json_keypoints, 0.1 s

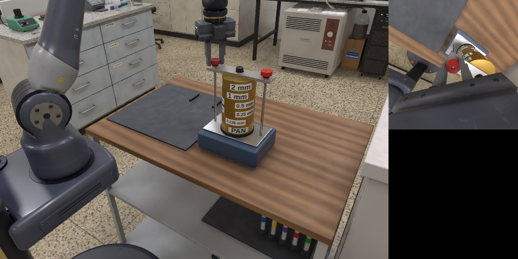R 530 -179 298, 0 1 -100, 77 -63 0, 31. Base. Camera -217 -654 628, 66 51 -55, 58 -81 -4
{"arm": {"points": [530.2, -179.2, 418.4, 510.5, -162.4, 298.5, 549.8, -194.6, 298.3]}, "base": [0.0, 0.0, 0.000]}

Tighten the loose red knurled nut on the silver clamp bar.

{"arm": {"points": [530.8, -179.1, 418.0, 521.5, -157.6, 298.1, 538.5, -199.6, 297.8]}, "base": [-0.2, 0.0, 0.000]}
